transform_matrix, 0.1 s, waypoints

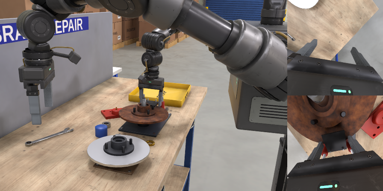R 461 -350 83, 0 0 -100, 99 -12 0, 80. L 620 312 271, 0 0 -100, -27 96 0, 110. Base. Camera 234 946 544, 19 -93 -31, -98 -21 3
right matrix: 0.119 0.993 -0.002 0.461 0.993 -0.119 0.001 -0.350 0.001 -0.002 -1.000 0.083; gripper: 0.080
left matrix: -0.962 -0.273 0.000 0.620 -0.273 0.962 -0.005 0.312 0.001 -0.005 -1.000 0.271; gripper: 0.110
base: 0.000 0.000 0.000

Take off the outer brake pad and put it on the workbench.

right matrix: 0.133 0.991 -0.001 0.461 0.991 -0.133 -0.004 -0.350 -0.004 0.000 -1.000 0.083; gripper: 0.040
left matrix: -0.962 -0.273 0.000 0.620 -0.273 0.962 -0.005 0.312 0.002 -0.004 -1.000 0.270
